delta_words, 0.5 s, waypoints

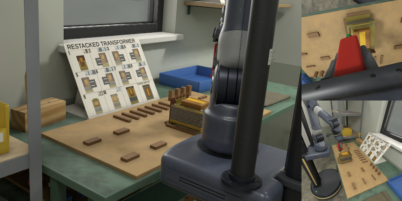R 250 243 1347, -15 99 8, -53 -1 -85, 42. Base. Camera 1375, 2 28 96, 100 -6 0

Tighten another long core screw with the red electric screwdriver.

R right 1 down 10 near 1 tipaway 0 close 10 B500500500
